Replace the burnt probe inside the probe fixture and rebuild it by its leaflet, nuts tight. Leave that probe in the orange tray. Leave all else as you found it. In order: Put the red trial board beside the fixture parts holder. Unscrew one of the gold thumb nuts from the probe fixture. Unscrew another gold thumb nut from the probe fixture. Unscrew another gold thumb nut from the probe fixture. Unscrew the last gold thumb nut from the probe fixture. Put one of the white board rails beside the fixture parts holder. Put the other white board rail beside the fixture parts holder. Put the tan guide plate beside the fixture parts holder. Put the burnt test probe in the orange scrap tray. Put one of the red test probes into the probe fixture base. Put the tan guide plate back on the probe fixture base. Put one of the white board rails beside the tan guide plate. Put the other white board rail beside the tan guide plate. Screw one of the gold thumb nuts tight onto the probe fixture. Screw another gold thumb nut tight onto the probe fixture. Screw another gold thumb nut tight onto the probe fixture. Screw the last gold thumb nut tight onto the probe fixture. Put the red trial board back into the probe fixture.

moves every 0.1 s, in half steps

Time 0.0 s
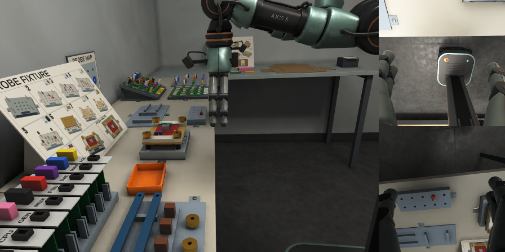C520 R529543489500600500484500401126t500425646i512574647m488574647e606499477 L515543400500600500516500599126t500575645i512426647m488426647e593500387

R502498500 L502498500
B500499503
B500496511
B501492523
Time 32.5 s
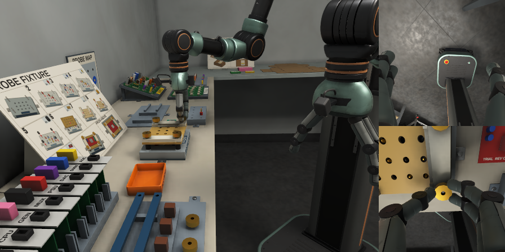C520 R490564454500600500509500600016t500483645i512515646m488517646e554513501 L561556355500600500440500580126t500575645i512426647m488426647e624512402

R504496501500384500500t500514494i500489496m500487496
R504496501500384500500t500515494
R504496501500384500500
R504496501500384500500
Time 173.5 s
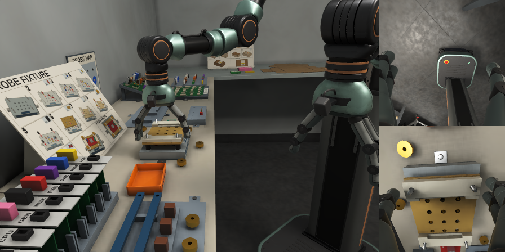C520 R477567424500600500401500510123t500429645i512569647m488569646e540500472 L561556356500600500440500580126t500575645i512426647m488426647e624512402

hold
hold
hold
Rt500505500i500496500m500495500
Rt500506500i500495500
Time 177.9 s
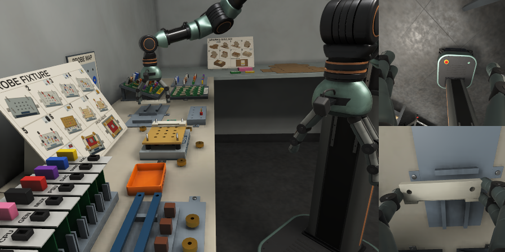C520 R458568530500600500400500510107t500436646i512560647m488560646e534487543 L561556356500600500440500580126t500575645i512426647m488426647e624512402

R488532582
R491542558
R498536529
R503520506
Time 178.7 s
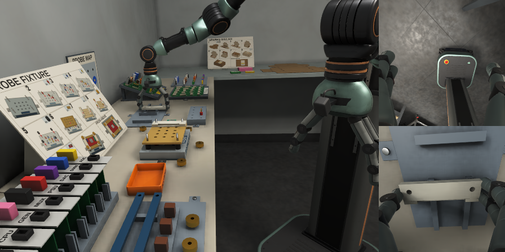C520 R456578540500600500400500510107t500436646i512560647m488560646e529488537 L561556356500600500440500580126t500575645i512426647m488426647e624512402

hold
Rt500514502i500490502m500489502
R502500500500498500500t500505501i500497501m500496501
Rt500499500i500501500m500501500
R504500499500500500500t500498500i500502500m500502500
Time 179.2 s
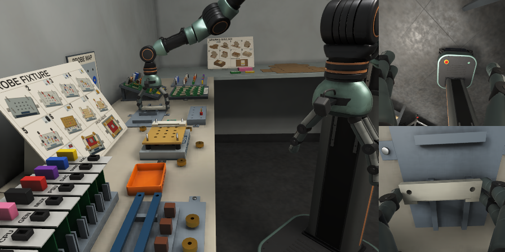C520 R456578540500600500400500509109t500435645i512561647m488561646e529488537 L561556356500600500440500580126t500575645i512426647m488426647e624512402

Rt500497500i500503500m500503500
R504496501t500496500i500504500m500504500
R502478502t500494500i500507500m500508500
R503460496t500496500m500506500
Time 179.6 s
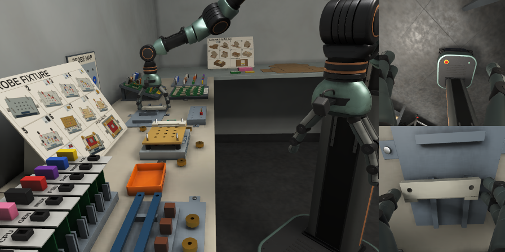C520 R456575540500600500400500509121t500429645i512567647m488568646e530488538 L561556356500600500440500580126t500575645i512426647m488426647e624512402

R511446472t500499500
R520442447
R526454418
R531470397
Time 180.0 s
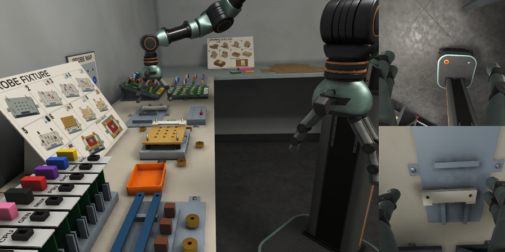C520 R459566530500600500400500509123t500430645i512570646m488570646e534486546 L561556356500600500440500580126t500575645i512426647m488426647e624512402

R534480387
R534482387
R532482387
R533482391
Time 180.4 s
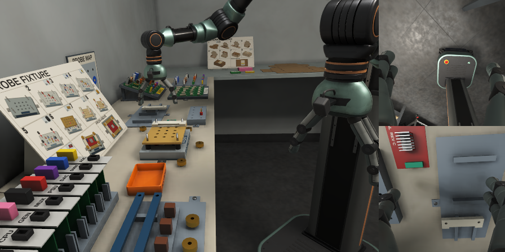C520 R465563506500600500400500509123t500430645i512570646m488570646e537493539 L561556356500600500440500580126t500575645i512426647m488426647e624512402

R535482391
R534482389
R534484387
R532484389
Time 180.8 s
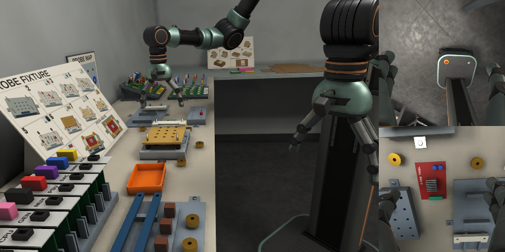C520 R473559479500600500400500509123t500430645i512570647m488570646e540503524 L561556356500600500440500580126t500575645i512426647m488426647e624512402

R534484387
R533488393
R529508408
R522530433
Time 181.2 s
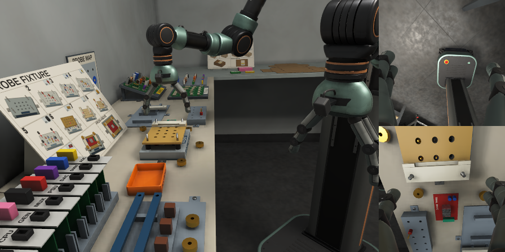C520 R479560458500600500400500509123t500430645i512570647m488570646e544509504 L561556355500600500440500580126t500575645i512426647m488426647e624512402

R513536462
R505530489
R502526502
R502524504
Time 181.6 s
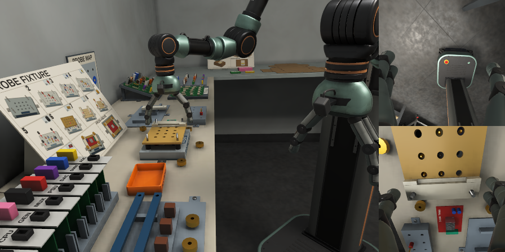C520 R480566455500600500400500509123t500430645i512570647m488570646e546510499 L561556356500600500440500580126t500575645i512426647m488426647e624512402

R502514502
hold
R502498500
hold
Rt500506500i500496500m500495500
Rt500507500i500495500m500494500
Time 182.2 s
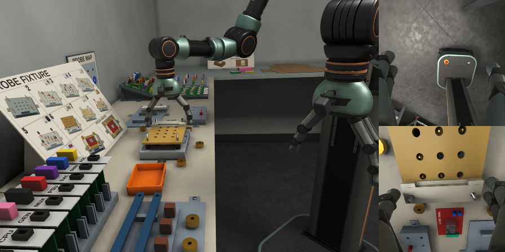C520 R480568455500600500400500509123t500430645i512570647m488570646e546510499 L561556356500600500440500580126t500575645i512426647m488426647e624512402

Ri500495500m500494500
Ri500495500m500495500
Rt500501500i500495500m500494500
Rt500497500i500495500m500499500
Rt500501501i500498501m500498501
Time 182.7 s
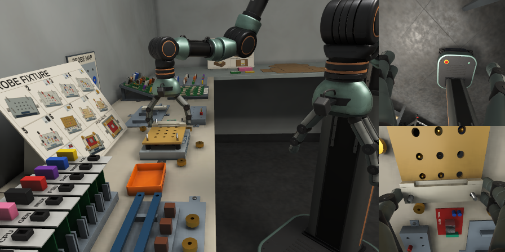C520 R479568455500600500400500509111t500434645i512562646m488562646e546510499 L561556356500600500440500580126t500575645i512426647m488426647e624512402

Rt500509502i500494501m500493501
Rt500516503i500488502m500487502
Rt500518503i500486502m500485502
Rt500518502i500484502m500484502
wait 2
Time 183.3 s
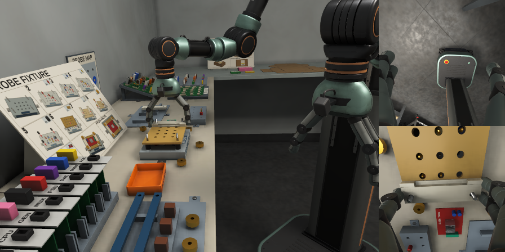C520 R479568455500600500400500509107t500437646i512561647m488561647e546510499 L561556356500600500440500580126t500575645i512426647m488426647e624512402

R502486500
R502474500
R502468500
R502468502
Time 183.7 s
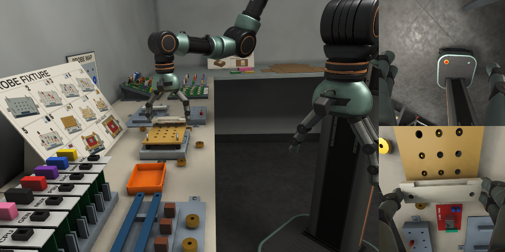C520 R479563455500600500400500509107t500437646i512561647m488561647e546509499 L561556356500600500440500580126t500575645i512426647m488426647e624512402

R502468502
R503468506
R496462529
R489462558
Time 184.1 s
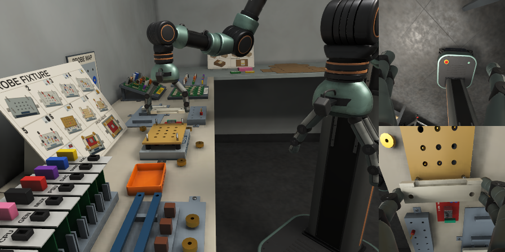C520 R479556459500600500400500509107t500437646i512560647m488560647e544509502 L561556355500600500440500580126t500575645i512426647m488426647e624512402

R481480587
R479502603
R476514612
R476516612
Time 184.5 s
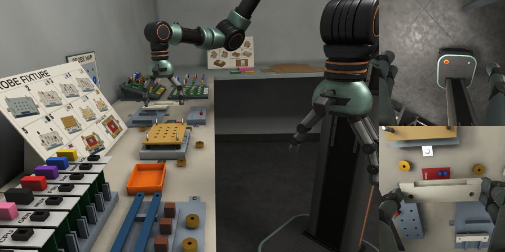C520 R473557481500600500400500509107t500437646i512560647m488560647e540504522 L561556356500600500440500580126t500575645i512426647m488426647e624512402

R476516610
R477516608
R477516608
R478514610
